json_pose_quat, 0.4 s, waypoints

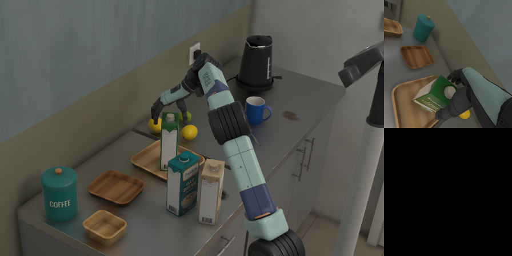R 279 -574 193, 1 -5 -100, 100 -4 1, 86, tips 15 -4 125, 21 97 126, 4 97 126, -12 97 122, -28 98 106. Camera 416 1130 1206, -11 -85 -52, -99 9 5
{"arm": {"position": [0.279, -0.574, 0.193], "rotation": [0.021, 0.723, 0.691, -0.015], "gripper": 0.086, "thumb": [0.015, -0.004, 0.125], "index": [0.021, 0.097, 0.126], "middle": [0.004, 0.097, 0.126], "ring": [-0.012, 0.097, 0.122], "little": [-0.028, 0.098, 0.106]}}

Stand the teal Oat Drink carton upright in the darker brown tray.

{"arm": {"position": [0.272, -0.503, 0.258], "rotation": [0.016, 0.793, 0.610, -0.011], "ring": [-0.012, 0.098, 0.122]}}
